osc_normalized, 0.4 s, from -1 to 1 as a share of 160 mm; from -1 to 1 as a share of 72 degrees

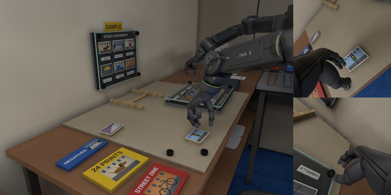R 536 -344 102, 0 0 -100, 93 -36 0, 26, tips 12 20 104, 20 58 105, 5 59 105, -8 34 55, -19 34 49. L 413 301 88, -30 10 -95, -91 28 32, 31, tips 13 -18 104, 20 -61 105, 6 -61 106, -8 -34 55, -18 -33 50. Base. Camera 391 951 394, 30 -90 -32, -95 -31 -2

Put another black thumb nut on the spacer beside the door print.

[0.000, 0.000, 0.000, 0.000, 0.000, 0.000, 0.36, 0.000, 0.000, 0.000, 0.000, 0.000, 0.000, 0.000, 0.000, 0.000, 0.000, 0.000, 0.000, 0.005, -0.006, 0.005, -0.030, 0.149, -0.050, -0.076, -0.084, -0.396, 0.24, 0.000, 0.000, 0.000, 0.000, 0.000, 0.000, 0.000, 0.000, 0.000, 0.000, 0.000, 0.000, 0.000, 0.000, 0.000, 0.000, 0.000, 0.000]
